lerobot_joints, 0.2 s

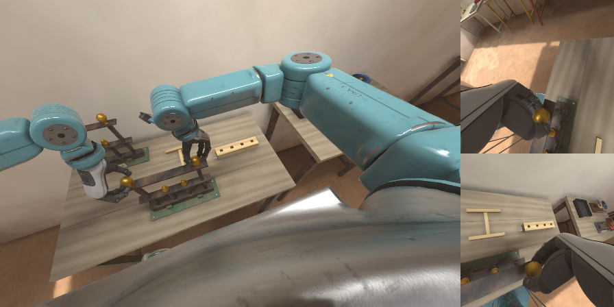R joints 84 12 -92 101 76 -100 143, 378 -7 297, -28 30 -91, 51 -76 -41, 31, tips 16 21 125, 21 67 126, 4 66 125. L joints 87 48 -96 116 92 -91 -144, 374 207 298, 32 -26 -91, 78 -47 41, 30, tips 14 -22 124, 21 -67 125, 4 -67 125. Torso joints 424. Base. Head -21 57. Camera 100 -25 727, 51 -19 -84, -35 -94 0
{"right_j1.pos": 84.0, "right_j2.pos": 11.7, "right_j3.pos": -92.5, "right_j4.pos": 100.6, "right_j5.pos": 75.8, "right_j6.pos": -99.7, "right_j7.pos": 143.3, "right_grip.pos": 32, "right_thumb_x.pos": 15.7, "right_thumb_y.pos": 20.8, "right_thumb_z.pos": 124.7, "right_index_x.pos": 20.9, "right_index_y.pos": 66.7, "right_index_z.pos": 125.5, "right_middle_x.pos": 3.8, "right_middle_y.pos": 66.2, "right_middle_z.pos": 125.3, "left_j1.pos": 87.4, "left_j2.pos": 47.7, "left_j3.pos": -95.9, "left_j4.pos": 116.2, "left_j5.pos": 92.4, "left_j6.pos": -91.1, "left_j7.pos": -144.0, "left_grip.pos": 31, "left_thumb_x.pos": 14.2, "left_thumb_y.pos": -22.1, "left_thumb_z.pos": 124.5, "left_index_x.pos": 21.5, "left_index_y.pos": -66.9, "left_index_z.pos": 125.4, "left_middle_x.pos": 3.9, "left_middle_y.pos": -66.8, "left_middle_z.pos": 125.1, "t1.pos": 423.5, "forward.pos": 0.0, "left.pos": 0.0, "turn_left.pos": 0.0, "pan.pos": -20.6, "tilt.pos": 57.2}

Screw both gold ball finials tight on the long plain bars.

{"right_j1.pos": 86.5, "right_j2.pos": 12.4, "right_j3.pos": -95.5, "right_j4.pos": 102.0, "right_j5.pos": 72.7, "right_j6.pos": -93.7, "right_j7.pos": 117.6, "right_grip.pos": 38, "right_thumb_x.pos": 15.7, "right_thumb_y.pos": 16.8, "right_thumb_z.pos": 124.7, "right_index_x.pos": 20.9, "right_index_y.pos": 71.6, "right_index_z.pos": 125.5, "right_middle_x.pos": 3.8, "right_middle_y.pos": 71.3, "right_middle_z.pos": 125.3, "left_j1.pos": 86.0, "left_j2.pos": 48.5, "left_j3.pos": -94.5, "left_j4.pos": 115.7, "left_j5.pos": 94.6, "left_j6.pos": -86.5, "left_j7.pos": -118.8, "left_grip.pos": 37, "left_thumb_x.pos": 15.2, "left_thumb_y.pos": -18.5, "left_thumb_z.pos": 124.5, "left_index_x.pos": 21.5, "left_index_y.pos": -71.9, "left_index_z.pos": 125.4, "left_middle_x.pos": 3.9, "left_middle_y.pos": -71.8, "left_middle_z.pos": 125.1, "t1.pos": 425.1, "forward.pos": -0.1, "left.pos": 0.1, "turn_left.pos": 0.0, "pan.pos": -20.5, "tilt.pos": 57.2}
